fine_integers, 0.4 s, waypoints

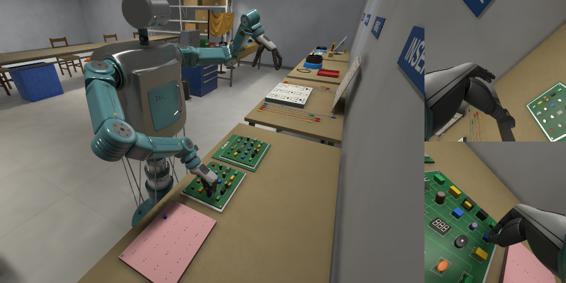R 444 -157 36, 3 0 -100, 100 -1 3, 0, tips 15 40 124, 17 52 125, 6 43 71. L 471 350 448, 0 0 -100, -100 0 0, 96, tips 15 12 123, 21 -106 124, 4 -106 125. Base. Camera 754 -714 682, -40 75 -53, 88 48 1
44370,-15667,3583,22207,21895,376,0,1457,4032,12439,1675,5187,12549,635,4326,7064,47099,34950,44761,-22208,22193,-32,9600,1520,1201,12309,2117,-10566,12424,411,-10619,12530,0,0,0

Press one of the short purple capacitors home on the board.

44515,-15528,4383,22186,21898,385,0,1592,4217,12362,1685,4822,12429,632,4320,7125,47060,34938,44847,-22195,22181,-67,9600,1520,1201,12309,2117,-10566,12424,411,-10619,12530,-3,2,1
